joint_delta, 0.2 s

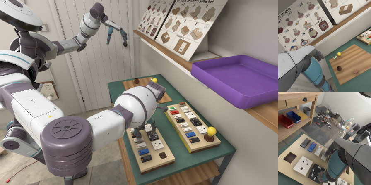R joints 109 60 -97 102 99 -98 -140, 616 -370 88, 26 0 -96, -96 -4 -26, 43, tips 21 12 153, 22 97 154, 9 54 93. L joints 87 62 -28 123 70 -105 44, 607 332 412, 0 0 -100, -100 0 0, 119, tips 22 14 152, 30 -130 154, 6 -130 154. Torso joints 482. Base. Camera 431 -898 727, 23 80 -55, 96 -29 -2

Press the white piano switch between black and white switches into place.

R491507498506485527498514t500500500i497528497m500500500 L506495497497498496500500 T499 B500500500
